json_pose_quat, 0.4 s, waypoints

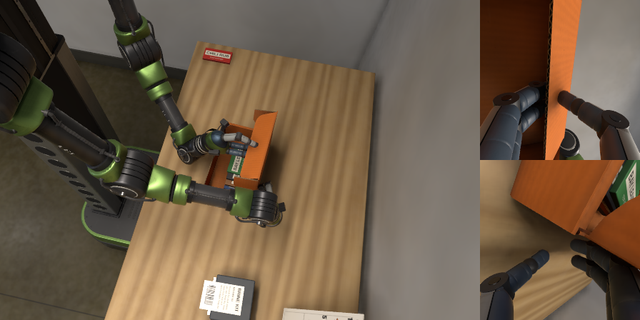R 587 -73 48, -9 70 -70, -49 58 65, 26, tips 0 -22 145, 12 21 147, -12 21 147. L 514 1 212, 97 0 25, -25 0 97, 0, tips 0 5 140, 12 -9 145, -12 -8 144. Base. Camera 561 -511 1200, -7 42 -91, 98 22 2
{"right": {"position": [0.587, -0.073, 0.048], "rotation": [0.059, -0.253, 0.888, 0.380], "gripper": 0.026, "thumb": [0.000, -0.022, 0.145], "index": [0.012, 0.021, 0.147], "middle": [-0.012, 0.021, 0.147]}, "left": {"position": [0.514, 0.001, 0.212], "rotation": [0.559, 0.434, 0.435, 0.557], "gripper": 0.000, "thumb": [0.000, 0.005, 0.140], "index": [0.012, -0.009, 0.145], "middle": [-0.012, -0.008, 0.144]}, "base": [0.000, 0.000, 0.000]}

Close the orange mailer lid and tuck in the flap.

{"right": {"position": [0.587, -0.073, 0.047], "rotation": [0.063, -0.250, 0.889, 0.380], "index": [0.012, 0.022, 0.146], "middle": [-0.012, 0.022, 0.146]}, "left": {"position": [0.501, 0.000, 0.211], "rotation": [0.555, 0.438, 0.438, 0.556], "thumb": [0.000, -0.008, 0.134], "index": [0.012, 0.005, 0.137], "middle": [-0.012, 0.004, 0.138]}}
